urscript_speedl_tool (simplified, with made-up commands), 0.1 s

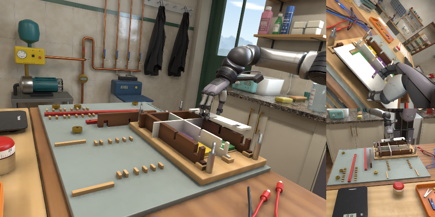R 169 169 637, 2 100 -4, -83 0 -56, 39, tips 12 14 105, 20 65 105, 5 65 106, -9 36 47. Base. Camera 261, 3 25 97, 99 -12 0

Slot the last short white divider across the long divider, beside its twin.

speedl(in_tool([-0.001, 0.000, 0.021, -0.01, -0.04, 0.01]), a=5)
rq_move(179)
set_thumb([0.000, 0.000, 0.000])
set_index([0.000, 0.000, 0.000])
set_middle([0.000, 0.000, 0.000])
set_ring([0.000, 0.000, 0.000])
set_base([0.000, 0.000, 0.00])
